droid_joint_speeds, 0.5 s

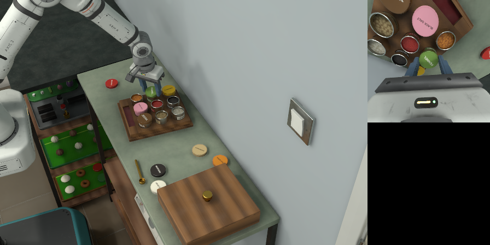R joints -4 38 105 11 31 -48, 617 56 73, 12 10 -99, -68 73 -1, 49. Torso joints 544. Base. Camera 319 -1281 1186, 22 70 -68, 94 -33 -4

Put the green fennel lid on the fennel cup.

[-0.01, 0.05, -0.04, 0.00, -0.01, 0.01, 0.66, 0.000, 0.000, 0.000, 0.000]
